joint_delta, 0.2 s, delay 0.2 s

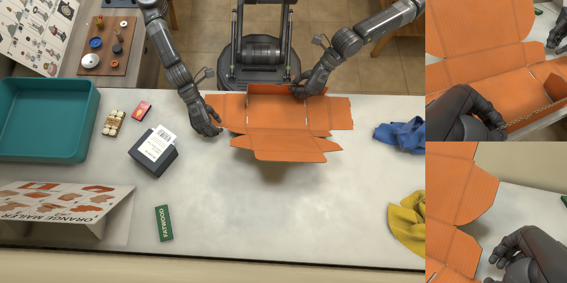R joints 88 46 -83 73 99 -40 24, 673 -201 803, -5 54 -84, 100 9 -1, 20, tips 15 29 125, 21 64 125, 4 64 125, -12 64 122, -28 67 109. L joints 105 44 -103 106 81 -41 76, 525 57 822, -25 -55 -80, -97 9 24, 0, tips 16 -39 124, 21 -51 125, 5 -52 125, -12 -52 121, -27 -51 109. Torso joints 168. Base. Camera 1103 -160 1709, -37 -6 -93, -6 100 -4

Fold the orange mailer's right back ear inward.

R493468501496486521534500t500500500i500499500r500501500l500500500 L499499499500502498500500t507461478i498520490m500509496r501506497l500500500 B500500500
